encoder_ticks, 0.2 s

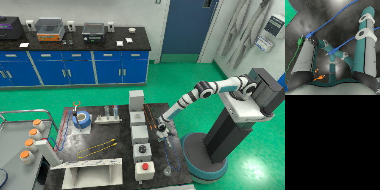R joints -10 82 62 3 52 5, 601 104 24, -29 -2 -96, 95 6 -29, 10, tips 0 -13 131, 100 -32 140, 7 11 132, -8 10 132, -89 -29 145. Torso joints 858. Base. Camera 967 848 1330, -12 -70 -71, -99 10 8
1935,2985,2756,2077,2641,2100,10,0,-13,131,100,-32,140,7,11,132,-8,10,132,-89,-29,145,858,0,0,2048

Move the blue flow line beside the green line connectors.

1945,3007,2734,2071,2643,2089,0,0,-6,126,100,-32,140,5,6,128,-5,5,128,-89,-29,145,858,0,0,2048
